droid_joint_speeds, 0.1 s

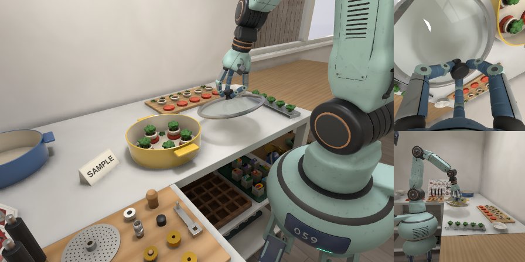R joints 120 3 127 26 46 -50, -169 -361 145, 2 -25 -97, 6 -97 25, 26, tips 0 -18 144, 20 11 146, -20 11 146. Torso joints 154. Base. Camera 481 -28 395, -71 -52 -48, -57 82 -4

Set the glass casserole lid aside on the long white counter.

[0.06, 0.30, 0.43, 0.39, -0.62, -0.57, 0.92, 0.000, 0.000, 0.000, 0.000, 0.000, 0.000, 0.000, 0.000, 0.000, 0.000, 0.000, 0.000, 0.00]
